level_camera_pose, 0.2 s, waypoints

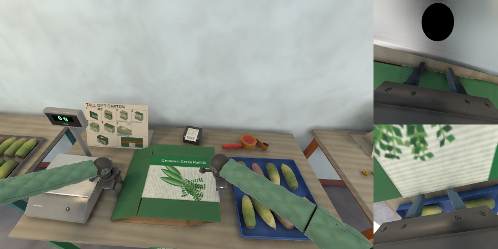R 192 819 419, 17 99 -1, 5 0 100, 55. L -358 901 454, 13 99 0, 5 0 100, 55. Base. Camera 915, 2 68 74, 100 -2 0
R548705355517599499505500600055 L411725363513599500505500600055 B500500500

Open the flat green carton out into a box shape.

R546698355517598499506500600055 L416725363514599499506500600055
